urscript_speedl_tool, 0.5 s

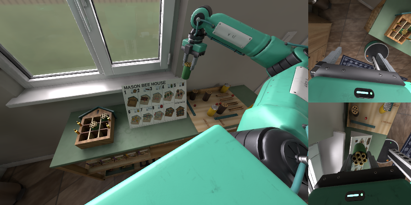R 190 286 532, 0 100 1, 56 0 -83, 45. L -653 214 65, 0 100 0, 88 0 48, 110. Base. Head -28 48. Camera 657, 0 74 67, 100 0 0

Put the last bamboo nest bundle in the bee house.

speedl(in_tool([-0.243, -0.038, -0.006, 0.00, 0.00, 0.00]), a=5) # right
rq_move(169) # right
speedl(in_tool([0.000, -0.001, 0.000, 0.00, 0.00, 0.00]), a=5) # left
rq_move(0) # left
set_base([0.000, 0.000, 0.000])
set_head([0.00, 0.00])
